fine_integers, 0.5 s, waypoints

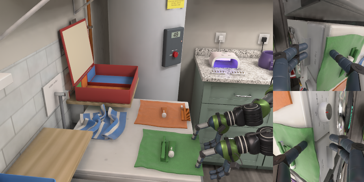R 386 -82 -1, 55 0 -84, -84 0 -55, 49, tips 0 -34 145, 12 33 146, -12 32 146. L 386 89 -1, 55 0 -83, 83 0 55, 49, tips 0 34 145, 12 -32 147, -12 -32 147. Base. Camera 561 791 628, 11 -90 -42, -99 -13 1
38559,-8244,-102,-18911,18938,-5665,4948,0,-3411,14517,1151,3260,14610,-1151,3234,14625,38576,8936,-58,18886,18892,5644,4940,0,3412,14541,1152,-3237,14657,-1152,-3239,14652,0,0,0

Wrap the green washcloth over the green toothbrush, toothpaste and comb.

39088,-8169,277,-18701,18742,-5864,3568,0,-2613,14473,1151,2504,14637,-1152,2556,14623,39172,9018,302,18729,18722,5915,3886,0,2871,14594,1151,-2769,14712,-1151,-2770,14707,8,-7,4
